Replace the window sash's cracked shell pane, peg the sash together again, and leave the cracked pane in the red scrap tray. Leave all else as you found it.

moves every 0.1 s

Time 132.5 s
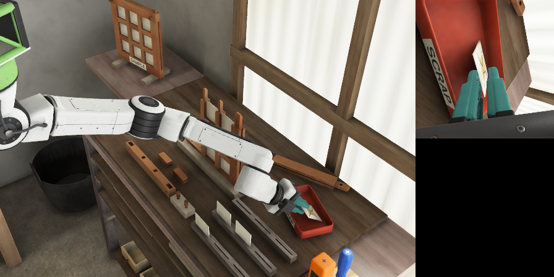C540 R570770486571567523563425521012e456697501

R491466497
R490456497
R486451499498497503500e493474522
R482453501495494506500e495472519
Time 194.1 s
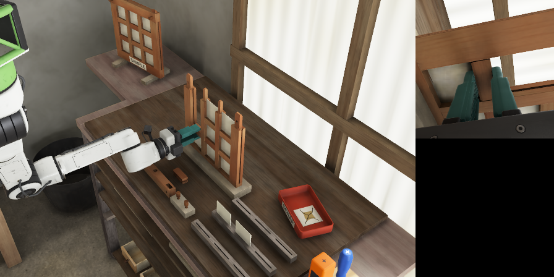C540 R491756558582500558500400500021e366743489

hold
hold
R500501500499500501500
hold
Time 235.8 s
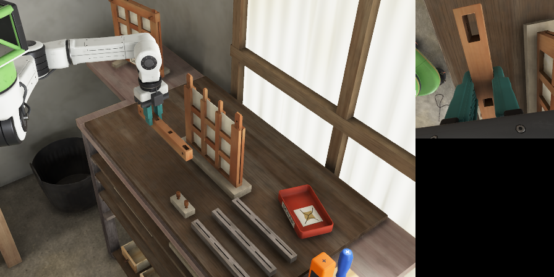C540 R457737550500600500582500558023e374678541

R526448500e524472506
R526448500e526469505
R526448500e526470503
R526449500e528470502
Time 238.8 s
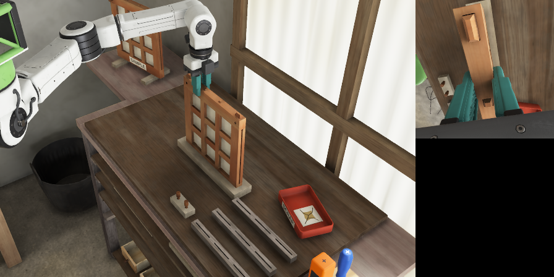C540 R494715555500600500582500558023e414662539

hold
R500512499500500500518
R500509499
R500505499
R500502499
hold
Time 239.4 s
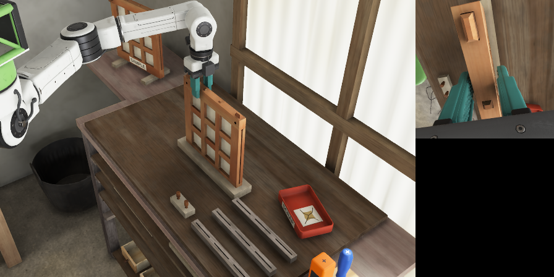C540 R494716554499600500582500558038e414663539

hold
hold
R500499500
R500499500
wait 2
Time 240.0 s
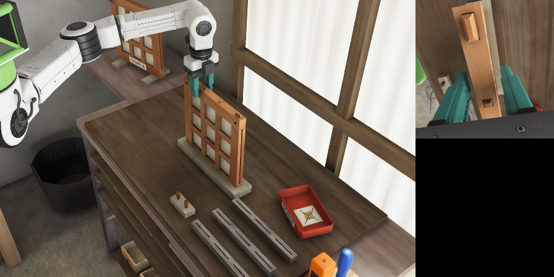C540 R494715555500600500582500558041e413663539

R500490500e500492501
R500481500e501488500
R499473498e500485500
R497471495e496483500
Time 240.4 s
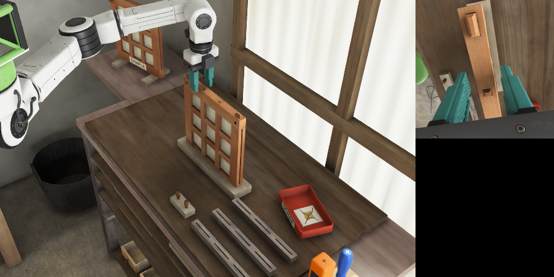C540 R494710555500600500582500558041e413659539

R490479487
R483490477
R478499467
R476509459
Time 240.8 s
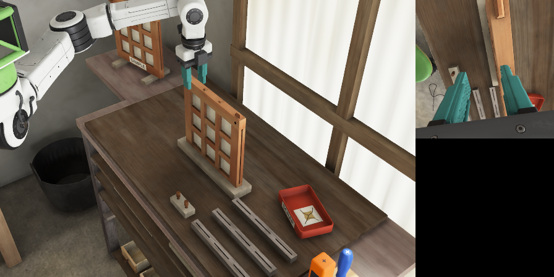C540 R488703546500600501582500558041e406657541

R481521458e481515505
R488532460499500500500e490519502
R495540463e498522500
R499544465e504526498
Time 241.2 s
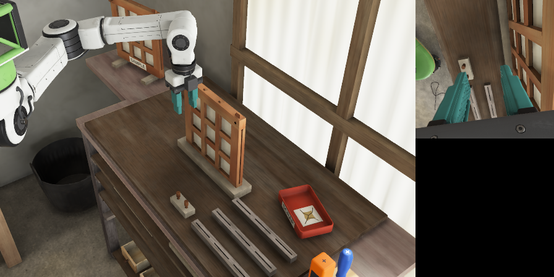C540 R483713531500600501582499558041e401664542

R500543465e507525497
R500543465
R500543466
R500543466
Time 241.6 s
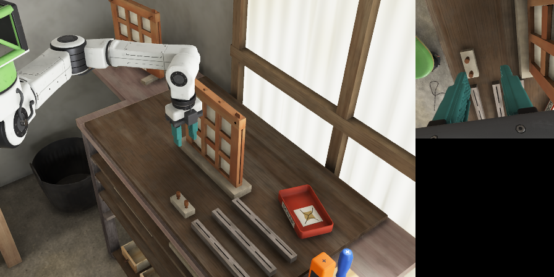C540 R483734515500600500582500558041e404675540

R500543466
R500543466e511524492
R500543466
R500542468
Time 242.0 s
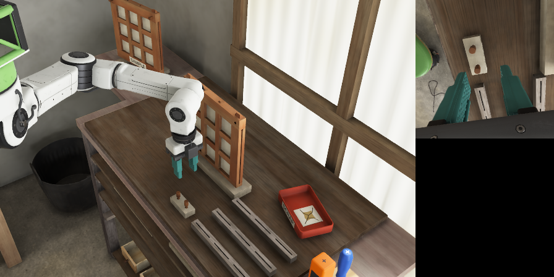C540 R483752501500600500582500558041e409686537

R500537475
R500532485
R500529493
R499527497e501512495
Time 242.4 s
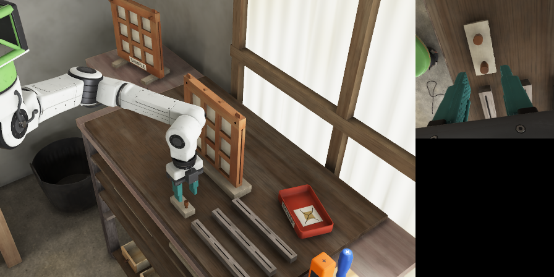C540 R483767493500600500582500558041e411695533

R499523499
R500518499
R501510500
R500503500
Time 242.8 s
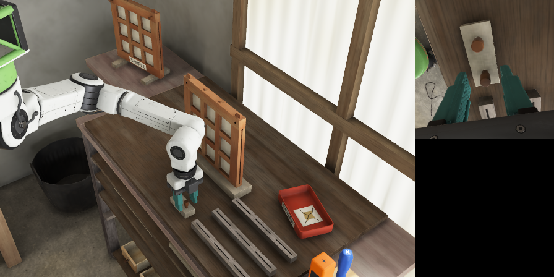C540 R483774493500600500582500558041e411699531

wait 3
R500500500500500500460
R500500500500500500460
R500500500500500500460
hold
hold
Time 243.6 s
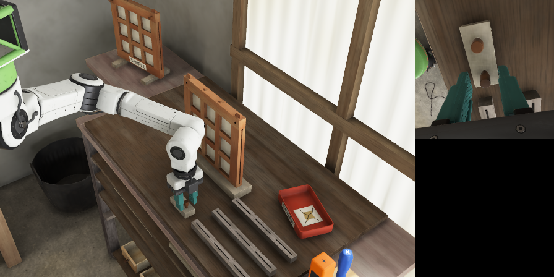C540 R482774493500600500582500558032e411699531

R500499500500500500468
hold
hold
hold
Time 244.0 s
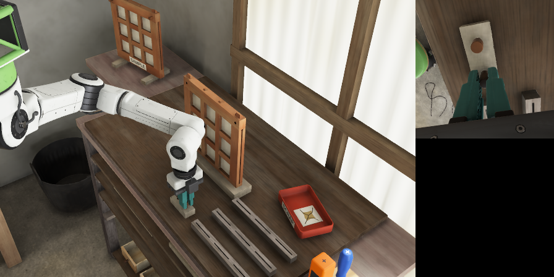C540 R483774493500600500582500558011e411698531

hold
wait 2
R500490499
R500480500
R502472501502500498500
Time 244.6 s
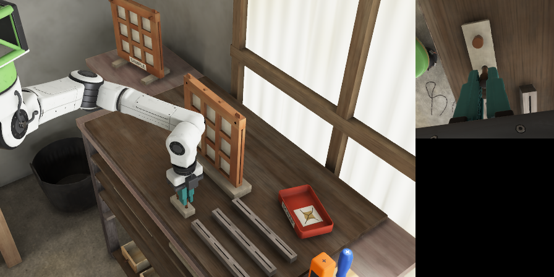C540 R483769493500600500582499558011e411697532

R504469502504500495500
R508472504507500490500
R511477507509500487500e495484507
R513480508511500485500e496485506
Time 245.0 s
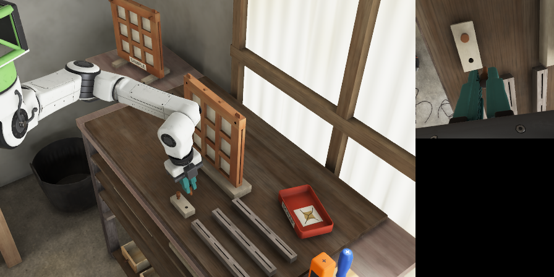C540 R486758495515598511580481557011e410690535

R513480508511500484500e495488505
R513480508511500484500
R513480508511500484500
R513479507512500483500
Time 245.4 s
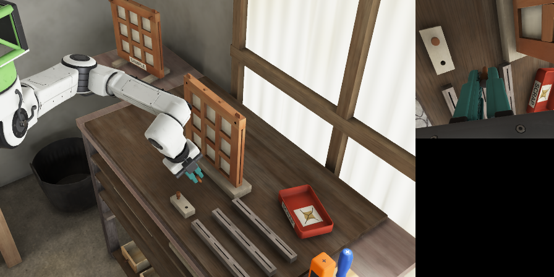C540 R492750499537589526573454551011e408686537

R513478507512500483500
R513478507511500484500
R512479507511500484500
R512479507512500484500
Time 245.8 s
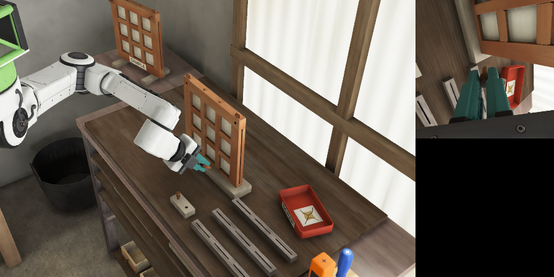C540 R497741502557572540559431542011e407685537

R512478507512500484500
R512477507511500484500
R511477507511500484500e501499500
R511477507512500484500e502500499
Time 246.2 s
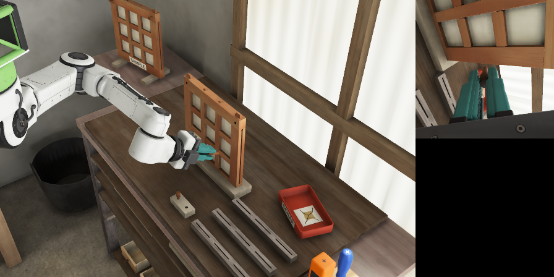C540 R502732505571550550541413529011e406685538

R511477506512500483500e502502499
R510477506511499483500
R510477505511500484500
R510476506512500484500
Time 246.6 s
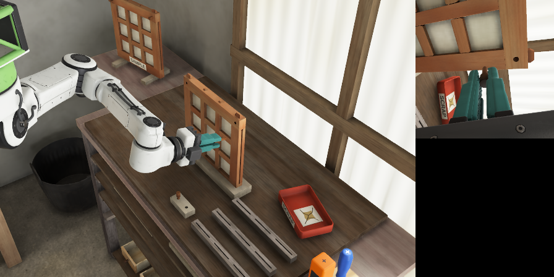C540 R506722507579523556519403514011e407686537

R510477505512500484500
R508480504510500486500
R506484503508500489500
R503490502505500494500
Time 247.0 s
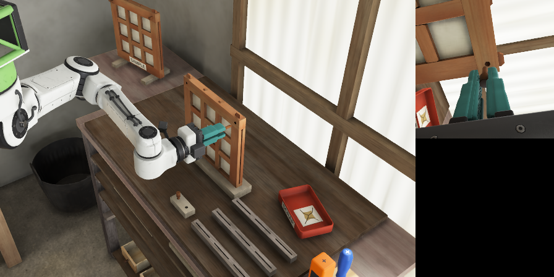C540 R510714509582501558501400500011e408688536

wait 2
R500500500
hold
R502500501
R506501504e503497500
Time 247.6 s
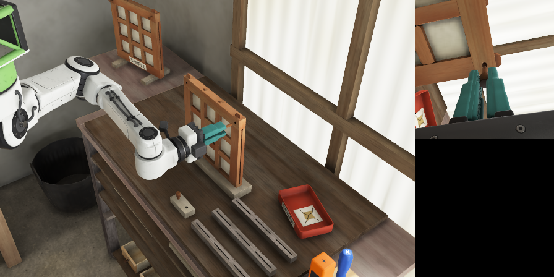C540 R510714509582500558500400500011e408688536

R510501506e505497499
R511500507e505497499
R510499507e504498499
R510499507e504498499
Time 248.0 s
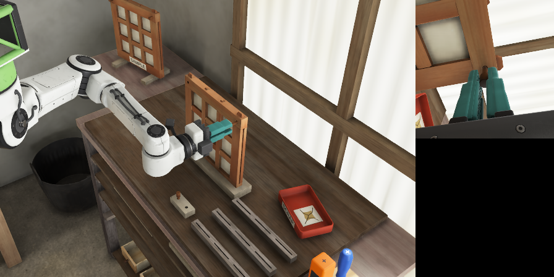C540 R515714512582500558500400500011e410687536

R511500507e504499499
R512500508e505498499
R512500508e505497499
R511500508e504498499
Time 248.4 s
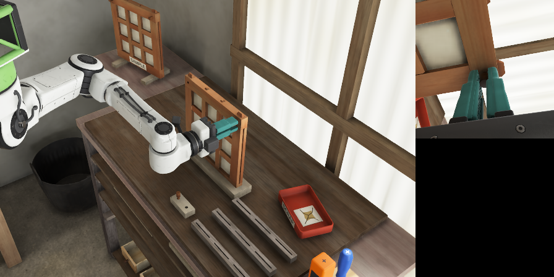C540 R519714515581500558500400500011e412686536

R509500506e503499499
Re502499500
hold
hold
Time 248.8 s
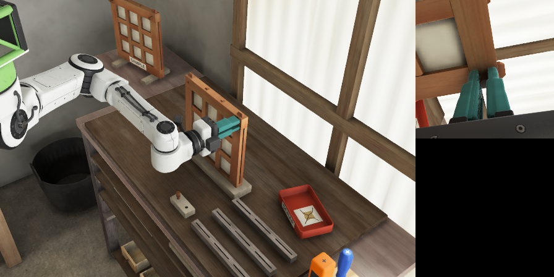C540 R519714516581500558500400500011e412686536

hold
R502500501
R500500500
R498500498
R496500497
R497500497
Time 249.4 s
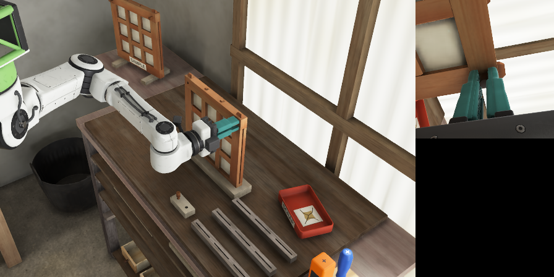C540 R519714515582500558500400500011e412686536

hold
R500500499
hold
hold
R500500499499500500517
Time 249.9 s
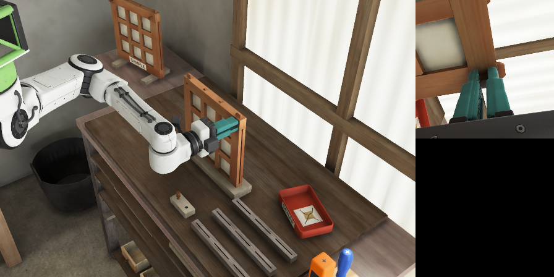C540 R518714515582500558500400500011e412686536

hold
hold
R500500500
hold
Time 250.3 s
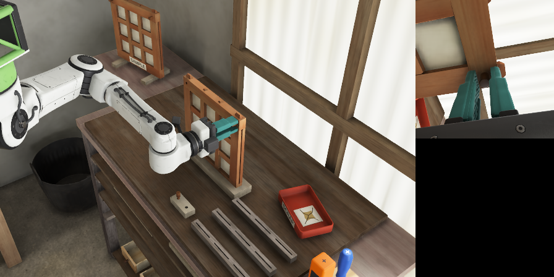C540 R518714515582500558500400500022e412687536

hold
hold
hold
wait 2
R492500494
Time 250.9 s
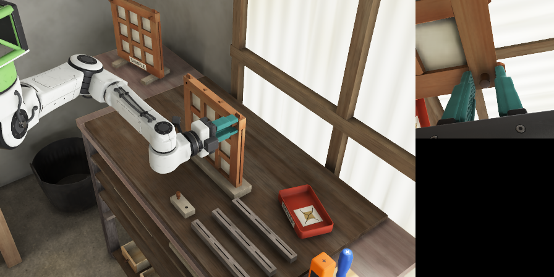C540 R518714515582501558500400500028e411687536

R484500489
R478504486498500503500e492501502
R477510487495500507500e492499502
R481516491492500511500e492497503
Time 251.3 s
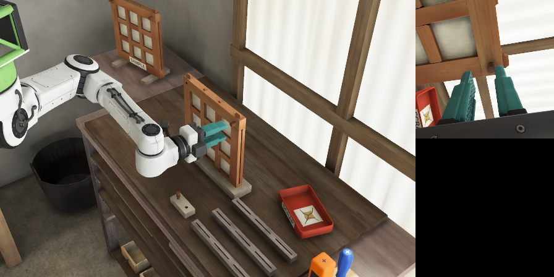C540 R509717509581509558507400505028e408687536

R485520496490500514500
R487521498490500515500
R487521498489500516500
R487521498489500516500
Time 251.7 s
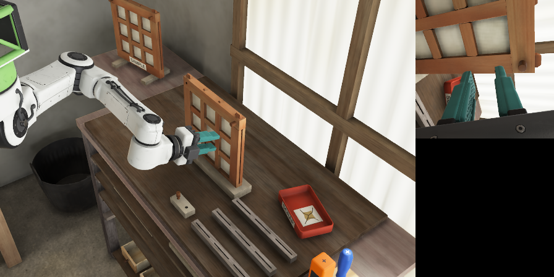C540 R503726508577535554528406520028e405685538

R487520498489500516500
R487521498489500516500
R486521497489500515500e497490503
R486521497489500515500e497491503
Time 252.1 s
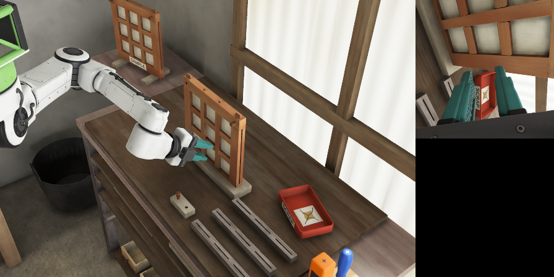C540 R499734507568556548546417532028e403682539

R486520497489500516500
R486520497489500516500
R485520496489500516500
R485520496489500516500
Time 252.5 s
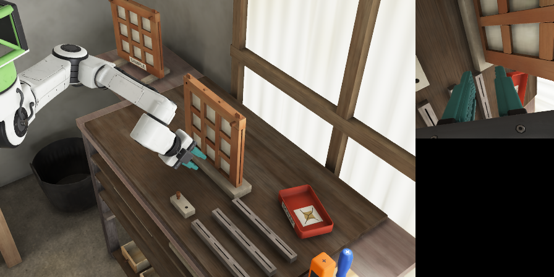C540 R492743506550579536564438545028e402680540

R485519497489500515500
R485519497489500515500
R484519496489500516500
R484519496489500516500
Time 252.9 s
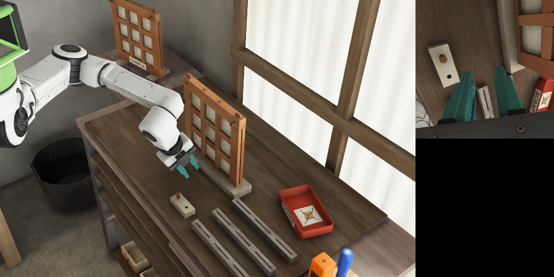C540 R485751504531592522576462553028e402680540

R484518496489500516500
R484518496489500515500e503505498
R485518496489500515500e504505498
R486521496490500514500e504510497
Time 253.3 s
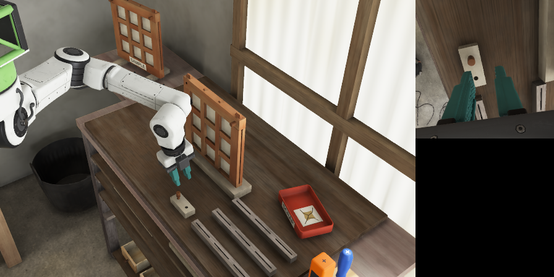C540 R479759503510599507581488557028e403682539

R488525496491500512500e503514496
R492528498494500507500
R496527500498500504500
R499524499
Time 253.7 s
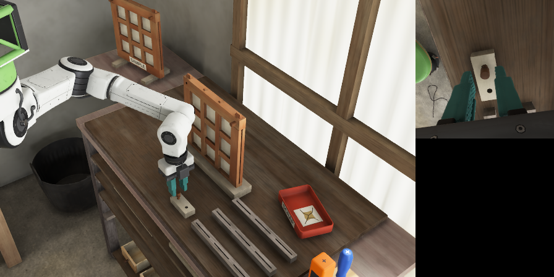C540 R476770502500600500582500558028e404689537

R500519499500500500500
R500511500
hold
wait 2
R500499500500500500472
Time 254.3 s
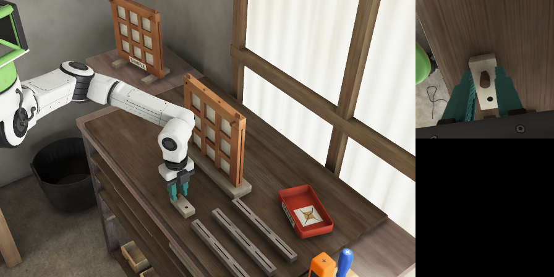C540 R476774502500600500582500558028e404692536

hold
hold
hold
R500500499
hold
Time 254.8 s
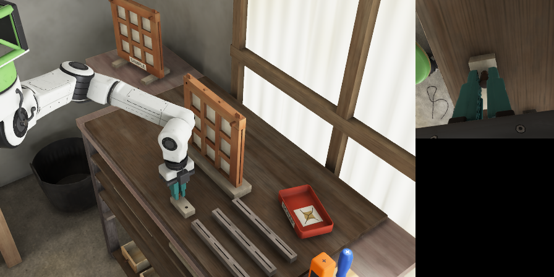C540 R476774502500600500582500558012e404692536

hold
hold
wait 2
R500490500
R500480500
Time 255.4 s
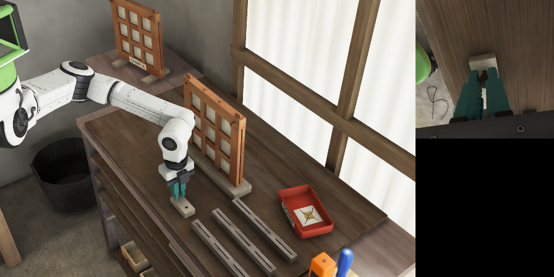C540 R476773502500600500582500558011e404691536

R500471504502500498500e496481507
R500469508504500495500e491479508
R500472516507500490500e482479509
R500477522509500487500e475484508
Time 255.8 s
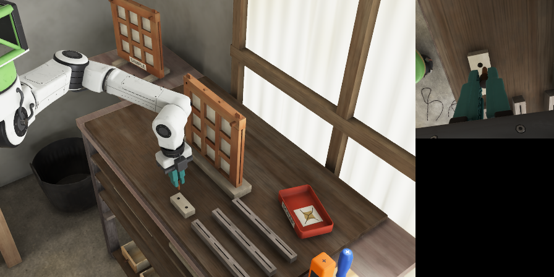C540 R476761505508600506581490557011e400683539

R500480526511500485500e470487507
R500480526511500484500e469489505
R500480526511500484500e468490504
R500479526512500484500e467492503
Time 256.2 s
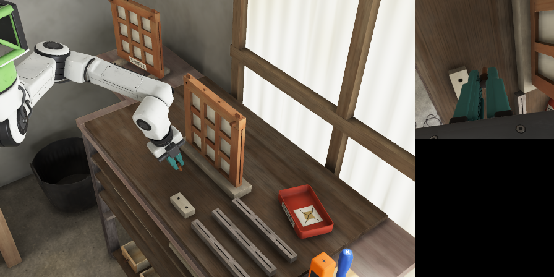C540 R476754515527595519577467555011e388679541

R500479526512500484500e469495500
R500479525511500483500e467498498
R500479526511500483500
R500478526512500484500
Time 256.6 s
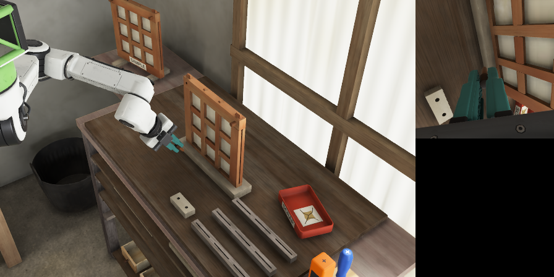C540 R476745526548581533566442547011e374677541

R499478525512500484500
R499478524511500484500
R499478525511500484500
R499477525512500484500
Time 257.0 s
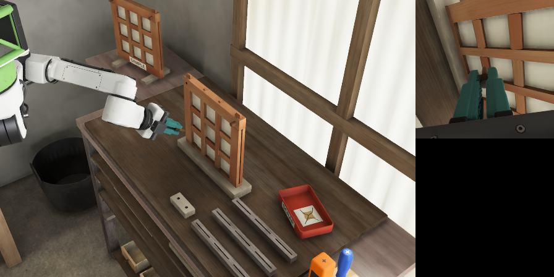C540 R476735538566559547548419534011e361681538

R498477524512500483500
R497477524511499483500
R497477524511500484500
R498476524512500484500
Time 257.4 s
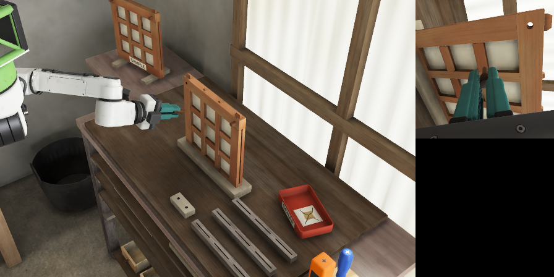C540 R475726548577534554527406520011e349689531

R498476524512500484500
R497477523511500484500
R496480520510500486500
R497484516508500489500
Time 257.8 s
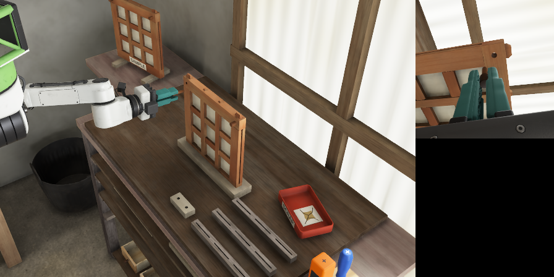C540 R474717557581510557508401506011e342702522

R499491509505500493500
hold
hold
hold
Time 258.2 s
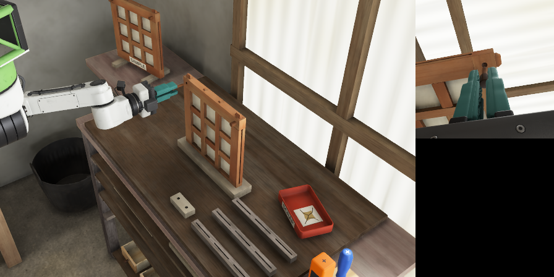C540 R474714560582500558500400500011e341707518

R504500502
R508500505
R511500507
R511500507
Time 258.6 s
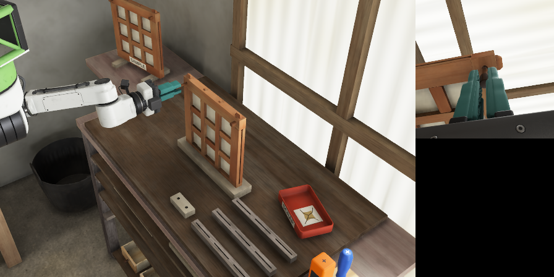C540 R477714562582500558500400500011e344706520

R511500507
R511500507
R511500508
R512500508
